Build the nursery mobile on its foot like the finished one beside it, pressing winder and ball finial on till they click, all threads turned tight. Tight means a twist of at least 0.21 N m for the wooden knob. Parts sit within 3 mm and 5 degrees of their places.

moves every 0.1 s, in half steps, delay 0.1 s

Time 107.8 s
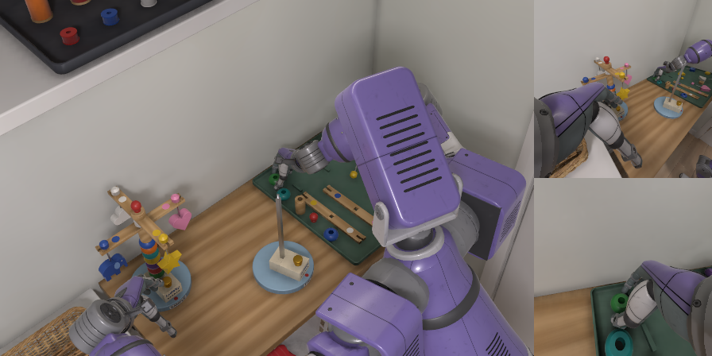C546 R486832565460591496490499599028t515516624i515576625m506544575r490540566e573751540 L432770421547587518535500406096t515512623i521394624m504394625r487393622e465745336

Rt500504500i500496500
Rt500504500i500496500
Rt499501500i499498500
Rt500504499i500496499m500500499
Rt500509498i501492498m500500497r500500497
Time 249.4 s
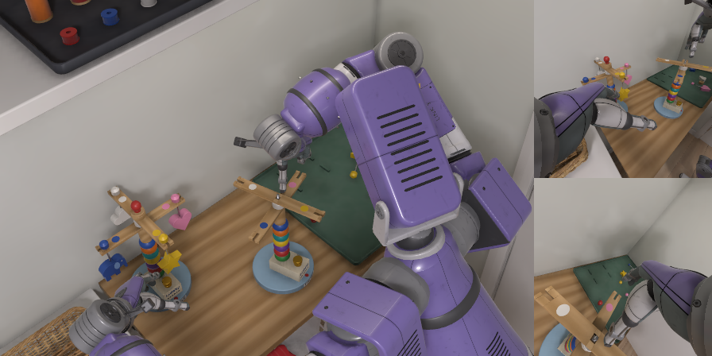C546 R498760503502600500535500594096t515487623i523606624m506606625r490540566e552697515 L432770421547587518535500406085t560480621i523378616m504381623r487385619e465745336

Li501492491m501489491r498486488
Lt489488493i500498498m500496496r499499499
Lt494502504i494518515m500515511r500506505
Lt493517511i491552527m499566519r502542520
Lt483532511i492579523m501599489r505585504
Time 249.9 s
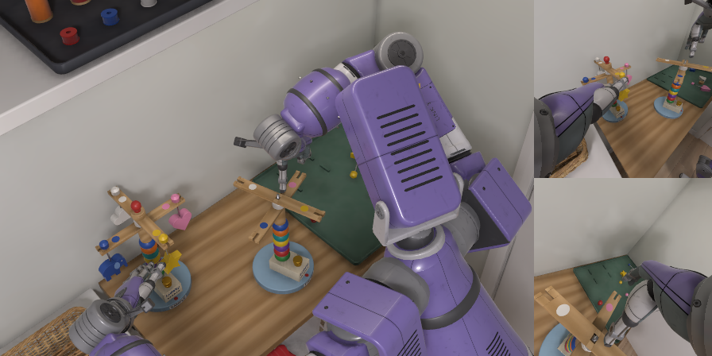C546 R498760503502600500535500594096t515487623i523606624m506606625r490540566e552697515 L432770421547587518535500406027t561400578i525363604m504353608r483360603e465745336

Lt473542502i497570509m502583460r507590462
Lt472539493i500540498m503539456r505555448
Lt480526495i500513498m501509479r502516464
Lt490512497i500503499m500502493
Lt496505498i500505499m500500494r500500495
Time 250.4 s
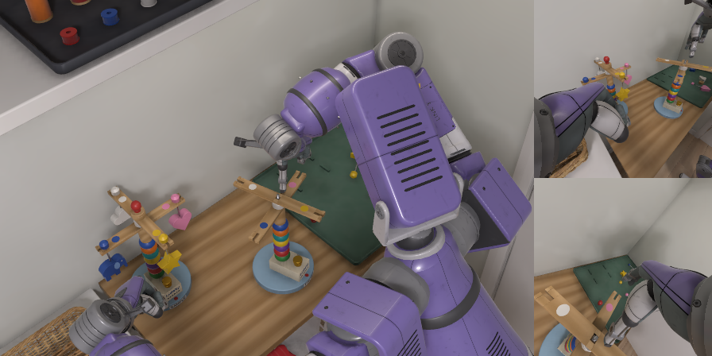C546 R498760503502600500535500594096t515487623i523606624m506606625r490540566e552697515 L432770421547587518535500406000t527451583i517447626m506456580r490460571e465745336

R490500498t500505501i500492501m500494500 Lt497503498
R471500496499502502500t500511501i500486501m500489500
R447504492499506502500t500512501i500486500m500488500
R426508489502510501500t500513500i500488500m500488500
R415510488502514501500t500513500i500488500m500488500
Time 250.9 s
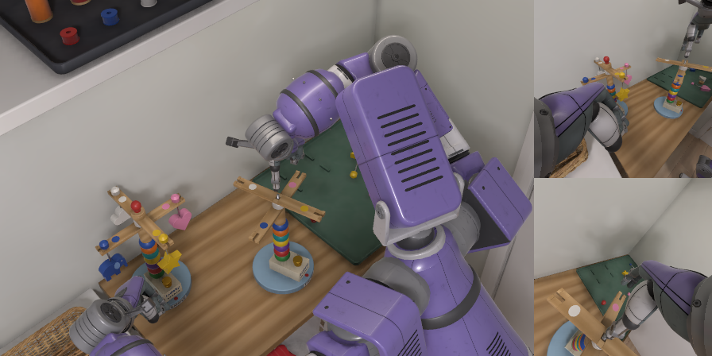C546 R494760503501600499536500593086t515495624i523595625m506598625r490540566e547698512 L432770421547587518535500406000t521456581i517452625m506456574r490460566e465745336

R416512491501516503500t500513500i500487500m500488500
R433516494501516503500t500513500i500488500m500488500e444524458
R453522497501512503500t500511500i500495500m500489500
R469526497501508503500t500503500i500496500m500495500
R484524497t500502500m500496500
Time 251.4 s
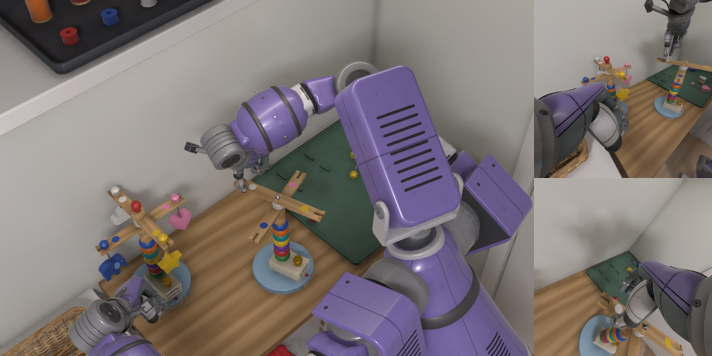C546 R473764501500600500549500587044t515517624i523575625m506578625r490540566e530705502 L432770421547587517535500406000t521456581i517452625m506456574r490460566e465745336

R494516495i500499500m500499500
R496508489t501510499i500496500m500495499r500500499
R496502489t500502500i500499500m500499500r500500501
Rt500509499i500495499m500495499r500500499
R500492500t499497500i500502500m500501500r500500501
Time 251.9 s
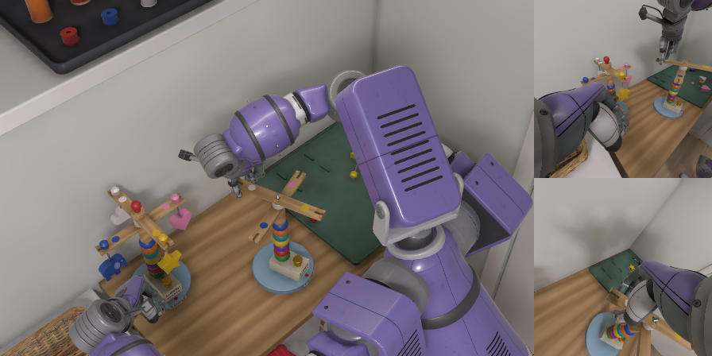C546 R470768499500600501550500587035t515522624i523572625m506572625r490540565e527707500 L432770421547587518535500406000t521456581i517452625m506456574r490460566e465745336

R503476503
R502466505m500503501
R501472503
R501484503
hold
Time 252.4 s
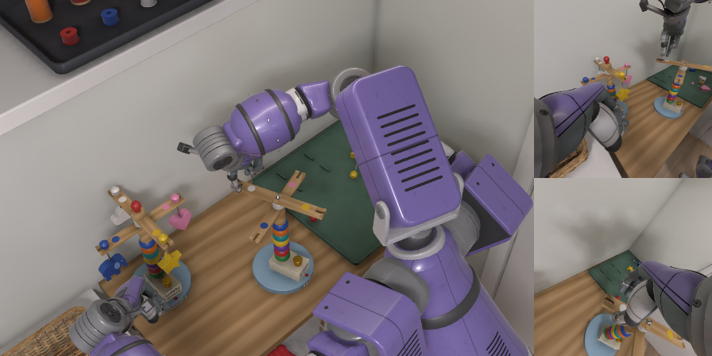C546 R471763499499600500550500587038t514521624i523573625m506573625r490540566e528705500 L432770421547587518535500406000t521456581i517452625m506456574r490460566e465745336

R500498500
hold
hold
R500518500498500499500
R500534500
R503534503499500497500
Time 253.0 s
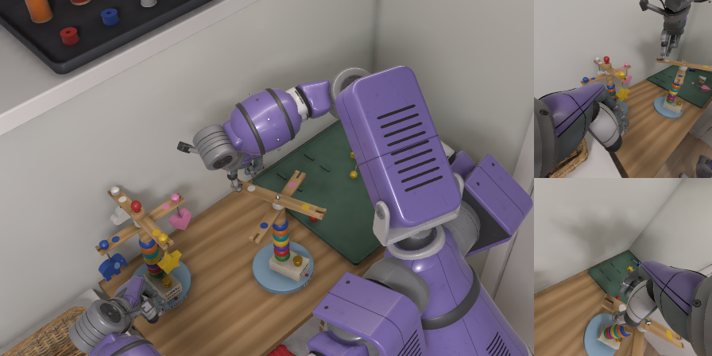C546 R471764499500600500550500587038t514520624i523573625m506574625r490540566e528705500 L432770421547587518535500406000t521456581i517452625m506456574r490460566e465745336

R504520506
R505510509
R507504510
hold
R501496503
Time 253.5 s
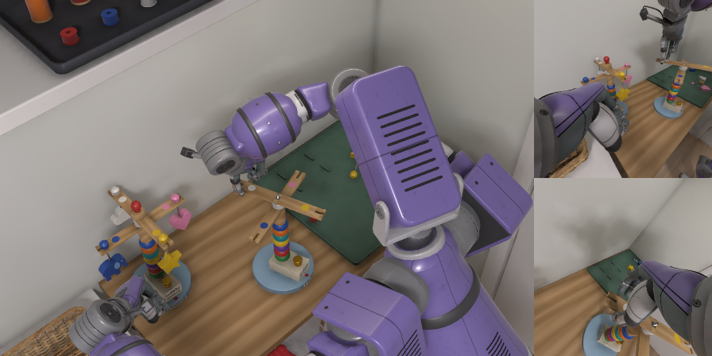C546 R472768501501600500550500587038t514520624i523573625m506574625r490540566e528708502 L432770421547587518535500406000t521456581i517452625m506456574r490460566e465745336

R498482499e504486491
R497468497
R497468497
R499478497
R500490500
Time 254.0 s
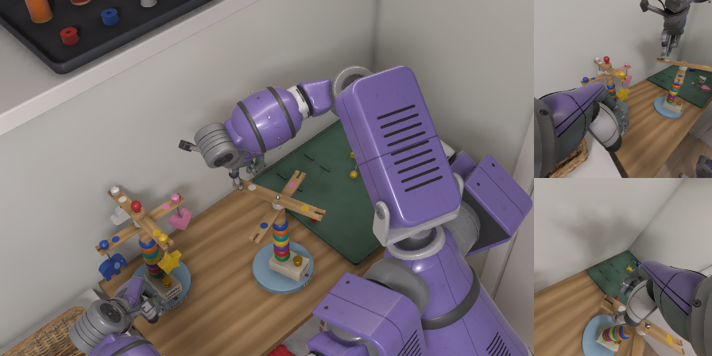C546 R472763501501600500550500587038t514520624i523573625m506574625r490540566e529705500 L432770421547587518535500406000t521456581i517452625m506456574r490460566e465745336

hold
R500500500
hold
R498498504t501497500i500502500m500502500
R496490524
R492480551500498500500
R496474582500494500500
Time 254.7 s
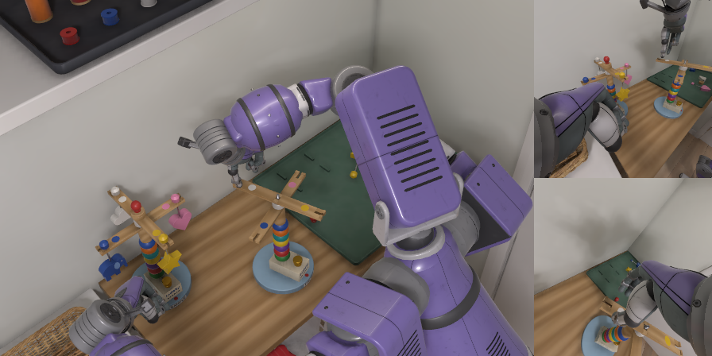C546 R471761501501600500550500587040t515519624i523574625m506575625r490540566e530705500 L432770421547587518535500406000t521456581i517452625m506456574r490460566e465745336

R506476599500490500500
R529492601500480500500e554490555
R554510594502472501500e581484569
R573532572502466501500
R586546552500462500500
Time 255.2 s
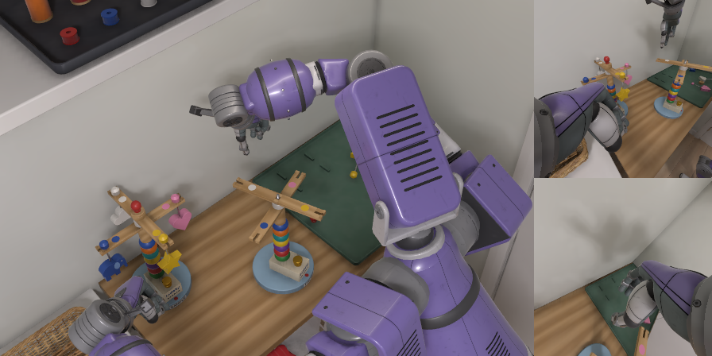C546 R476758526501600500537500593043t515518624i523575625m506576625r490540566e541703512 L432770421547587518535500406000t521456581i517452625m506456574r490460566e465745336

R592556535500460500500
R593560526500462500500
R597564524498462499500e618548564
R593560522498462499500e619568558
R594562525500462500500e626580547
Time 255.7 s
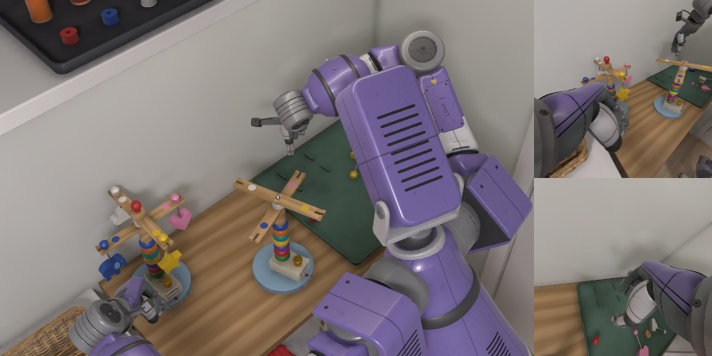C546 R498771536500600500506500600043t515518624i523575625m506576625r490540566e571709530 L432770421547587518535500406000t521456581i517452625m506456574r490460566e465745336

R594562525500462500500
R595562523498462499500e638588514
R593562522498462499500
R595564523500462500500
R594562525500464500500
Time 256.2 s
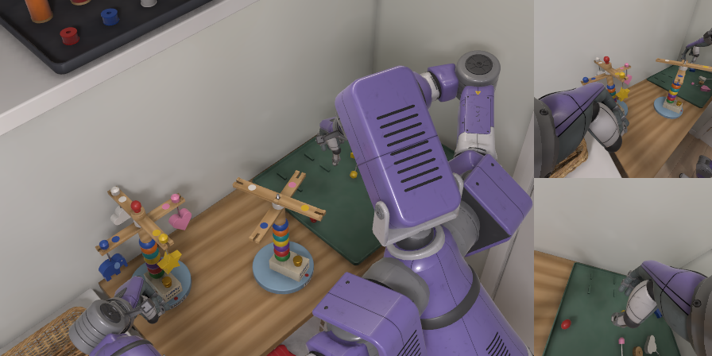C546 R525789542501600500468500595043t515518624i523575625m506576625r490540566e607731537 L432770421547587518535500406000t521456581i517452625m506456574r490460566e465745336

R594562525500464500500
R596562525500462500500
R595562523500462500500e609564404
R592560524500462500500e586546405
R586554523500466500500e566530416
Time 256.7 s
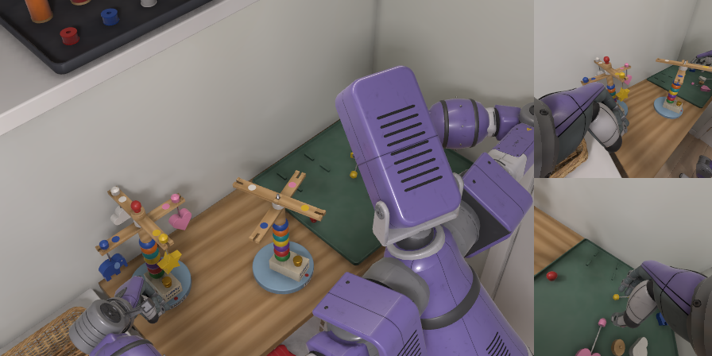C546 R548803548500600500440500580043t515518624i523575625m506576625r490540566e640754517 L432770421547587518535500406000t521456581i517452625m506456574r490460566e465745336

R576550521500470500500e548520432
R562540517501474498500
R549532513501480498500
R531520509500486500500
R517514506500492500500
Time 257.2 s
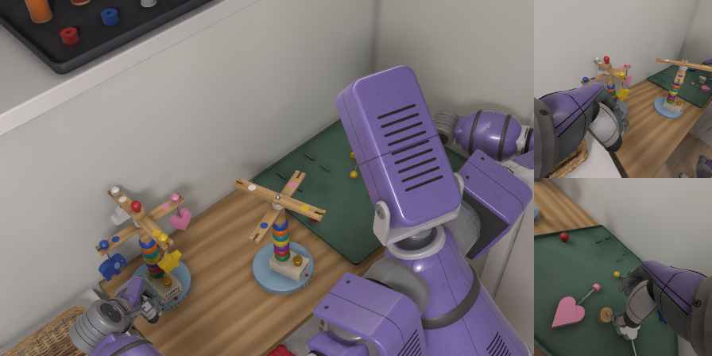C546 R567816553500600500420500560043t515518624i523575625m506576625r490540566e652758502 L432770421547587518535500406000t521456581i517452625m506456574r490460566e465745336

R508506501
hold
hold
hold
R494522493500498500500
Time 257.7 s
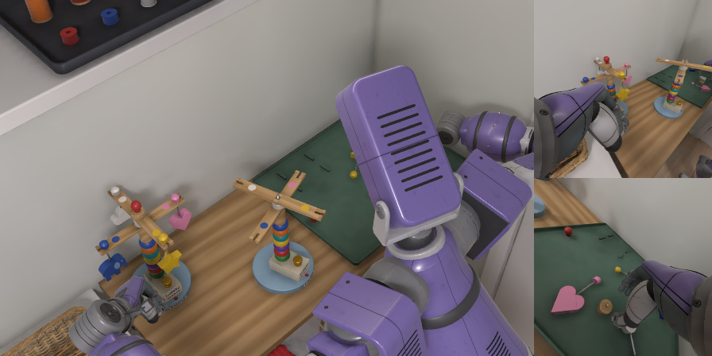C546 R571819553500600500418500557043t515518624i523575625m506576625r490540566e653757500 L432770421547587518535500406000t521456581i517452625m506456574r490460566e465745336

R491546485e495506506
R491556485
R495548491
R497536497e493490515
R500524500e493486515
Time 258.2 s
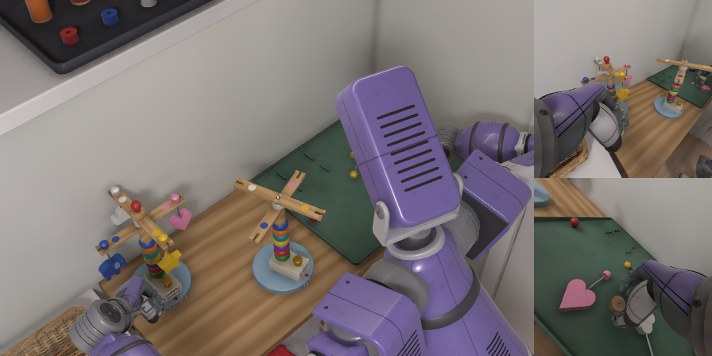C546 R570830551500600500417500556043t515518624i523575625m506576625r490540566e651758502 L432770421547587518535500406000t521456581i517452625m506456574r490460566e465745336

R500512500e494484513
Re497490507
hold
hold
hold
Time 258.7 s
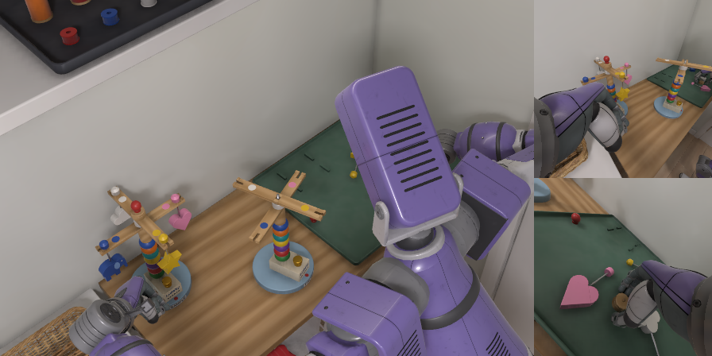C546 R569832551500600500417500556043t515518624i523575625m506576625r490540566e650755505 L432770421547587518535500406000t521456581i517452625m506456574r490460566e465745337

hold
Rt500503500i500498500m500497500
Rt500505500i500496500m500495500
Ri500496500m500495500
Rt500504500i500496500m500495500
Ri500496500m500495500
Rt500503500i500496500m500495500
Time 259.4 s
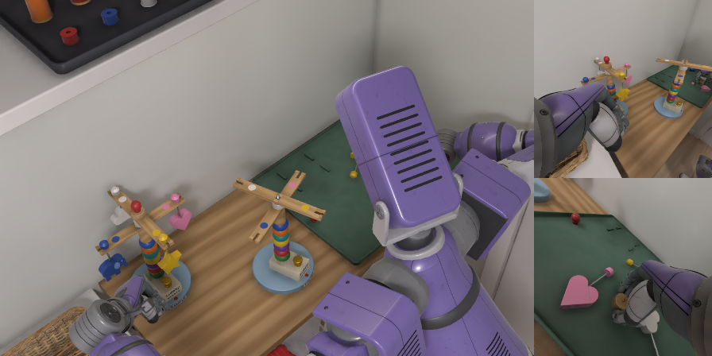C546 R569832551500600500417500556033t515522624i523571625m506570625r490540566e650755505 L432770421547587518535500406000t521456581i517452625m506456574r490460566e465745336

Rt499503500i500496500m500495500
Ri500496500m500497500
Rt500498500i500495500m500500499
Ri500498500
Rt501506499m500496499r500500499
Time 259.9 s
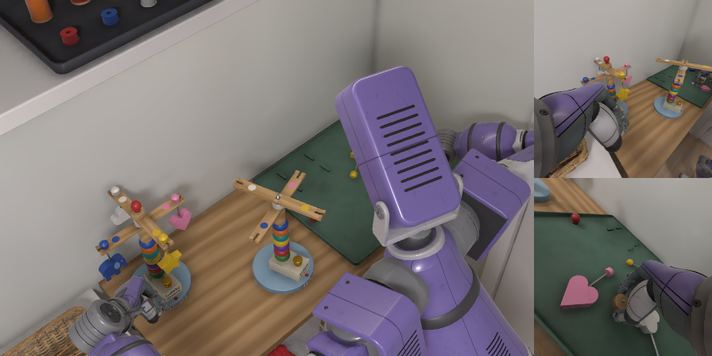C546 R569832551500600500417500556027t515524624i523566625m506566626r490540566e650755505 L432770421547587518535500406000t521456581i517452625m506456574r490460566e465745336

Rt501513498i500498499m500494499r500500497
R500496500t500509499i500499499m500496499
R498474499t500508499i500498499m500495499r500500497
R495446498500498500500t500509498i499496499m500494498r500500497
R477424483500488500500
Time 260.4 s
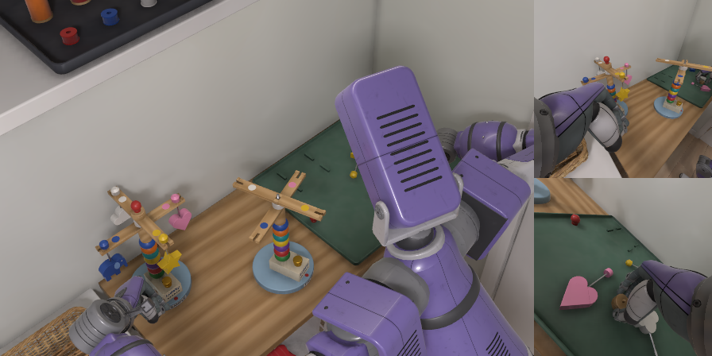C546 R569830551500600500417500556025t515525624i524565625m506565626r490540563e651755504 L432770421547587518535500406000t521456581i517452625m506456574r490460566e465745336

R457414470500478500500r500500497e499494506
R441416460498470499500t500510498m500493497e488496523
R434420457498466499500t500512497i500496499r500501497e477494536
R429424453500464500500t500513497i500495499m500492497r500501497
R428424450500464500500t500514497
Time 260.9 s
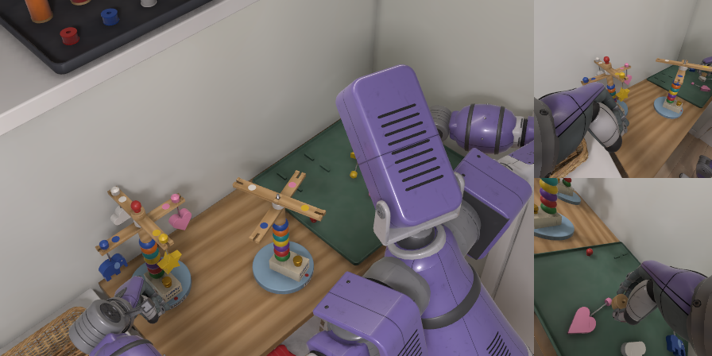C546 R560811544500600500409500541025t515525624i523565625m506565625r490541559e649752507 L432770421547587518535500406000t521456581i517452625m506456574r490460566e465745336

R428422450500464500500m499492497r500501498
R427422452497464501500
R429422453497464501500r500501499
R429422453500464500500
R429424453500464500500
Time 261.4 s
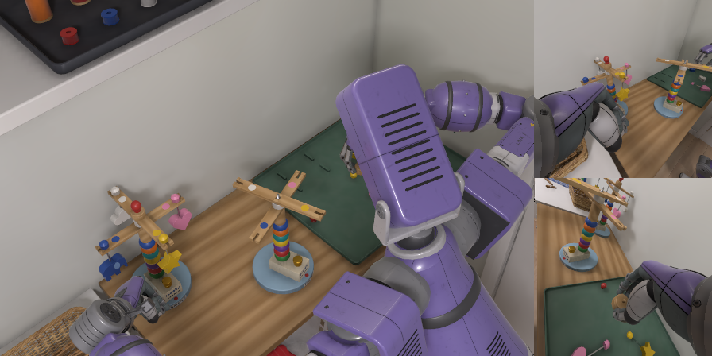C546 R539788530500600500400500506024t515525624i524564625m506565625r490542556e636747522 L432770421547587517535500406000t521456581i517452625m506456574r490460566e465745336

R429424453500466500500
R428424450499464502500
R429430448499464502500
R424438444500466500500e404448527
R420448438500468500500
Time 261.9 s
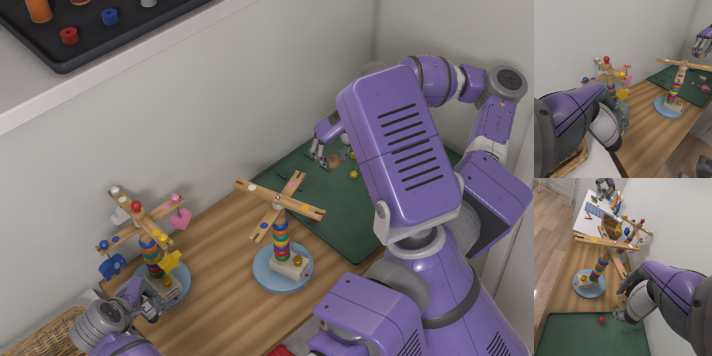C546 R520768518500600500404500473024t515525624i524564625m506565625r490543556e614736535 L432770421547587517535500406000t521456581i517452625m506456574r490460566e465745336

R421460432500470500500
R420472425499472502500
R427490428497478501500
R435500434497482501500e415478495
R449506447499486502500e432482491
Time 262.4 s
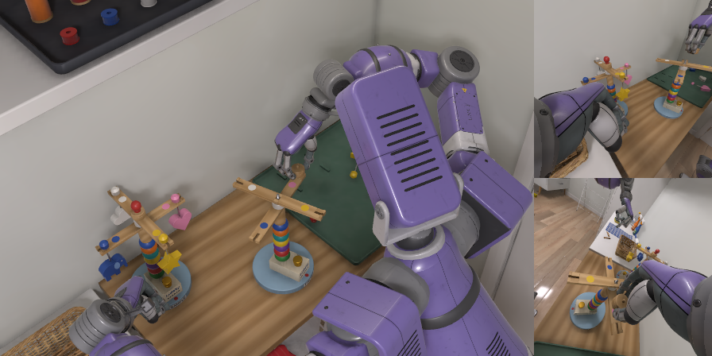C546 R501759501500600500413501450024t515525624i524564625m506565625r490543556e587725538 L432770421547587518535500406000t521456581i517452625m506456574r490460566e465745336

R462508459501490503500e449490492
R475508473500494500500e467498496
R486506483e480494495
R494504493e494500499
R499500497499500502500e498500499
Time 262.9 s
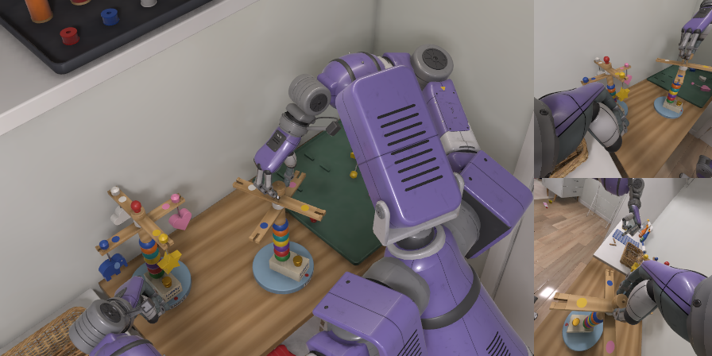C546 R490760490501600500419501442024t515525624i524564625m506565625r490543556e574722537 L432770421547587518535500406000t521456581i517452625m506456574r490460566e465745336

hold
hold
hold
R500510500501500503500
R500518500
